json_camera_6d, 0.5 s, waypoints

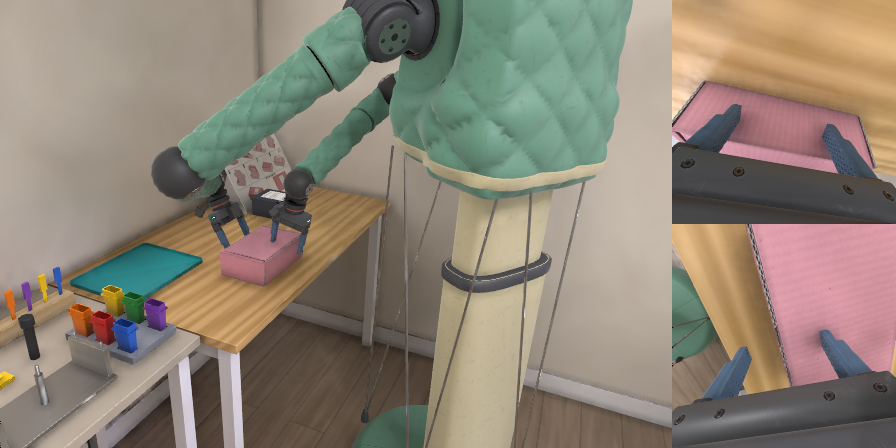R -154 62 1649, -21 86 46, -88 -37 29, 85. L -317 58 1709, 38 91 18, 42 -34 84, 100. Base. Camera 798, 3 -92 -39
{"right": {"position": [-0.154, 0.062, 1.649], "rotation": [-0.420, 0.345, -0.840, -0.883, -0.371, 0.289], "gripper": 0.085}, "left": {"position": [-0.317, 0.058, 1.709], "rotation": [-0.822, 0.249, 0.512, 0.419, -0.343, 0.840], "gripper": 0.100}, "base": [0.000, 0.000, 0.000]}

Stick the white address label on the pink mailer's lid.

{"right": {"position": [-0.154, 0.027, 1.635], "rotation": [-0.420, 0.344, -0.840, -0.884, -0.363, 0.294], "gripper": 0.078}, "left": {"position": [-0.317, 0.057, 1.709], "rotation": [-0.823, 0.241, 0.515, 0.426, -0.340, 0.838], "gripper": 0.100}, "base": [0.000, 0.000, 0.000]}
